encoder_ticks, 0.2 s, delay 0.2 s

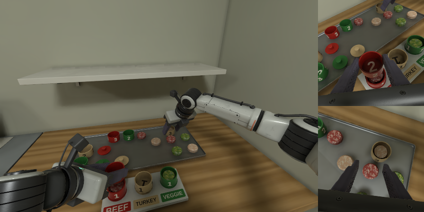R joints 86 35 -82 72 71 -66 -152, 702 -221 72, 52 9 -85, 18 -98 0, 60. L joints 95 43 -99 130 -138 58 71, 495 37 103, 65 -41 -64, -53 -85 0, 59. Torso joints 342. Base. Camera 160 -23 465, 88 -22 -41, -24 -97 0
3028,2449,1113,2863,2850,1299,323,60,3130,2540,917,3526,476,2713,2853,59,342,0,0,2048

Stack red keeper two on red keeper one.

3027,2449,1112,2858,2845,1302,323,60,3130,2537,919,3530,483,2716,2852,57,342,0,0,2048
